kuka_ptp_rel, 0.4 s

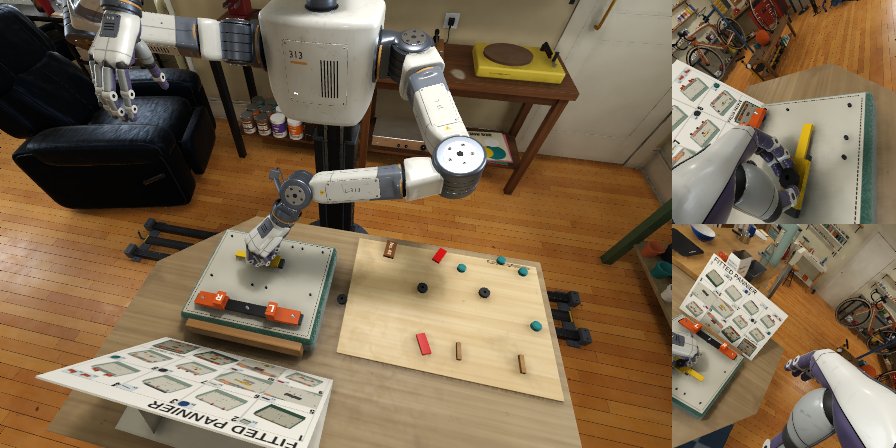R joints 114 69 -68 128 -87 101 -122, 407 -265 451, 0 0 -100, 100 0 0, 96, tips 15 -12 123, 21 106 124, 4 106 125, -13 107 122, -28 104 102. L joints 79 24 -98 104 51 -51 45, 502 -48 102, -1 1 -100, -67 74 1, 18, tips 15 -31 124, 24 -65 125, 5 -63 124, -10 -40 63, -21 -39 57. Torso joints 784. Base. Camera 889 216 772, -61 -13 -78, -21 98 -1

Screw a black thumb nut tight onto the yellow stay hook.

R: PTP_REL {A1 0.06, A2 0.04, A3 0.05, A4 0.08, A5 0.08, A6 0.04, A7 0.05}
L: PTP_REL {A1 2.24, A2 0.54, A3 -2.06, A4 -3.72, A5 15.24, A6 8.11, A7 -23.77}
L: GRIP(2.9)
L: SET_thumb({thumb_x -0.9, thumb_y 2.6, thumb_z 1.9})
L: SET_index({index_x 0.2, index_y 0.1, index_z 1.1})
L: SET_middle({middle_x 0.9, middle_y -1.4, middle_z 1.6})
L: SET_ring({ring_x 0.1, ring_y 0.1, ring_z -4.3})
L: SET_little({little_x 0.1, little_y -1.0, little_z -1.8})
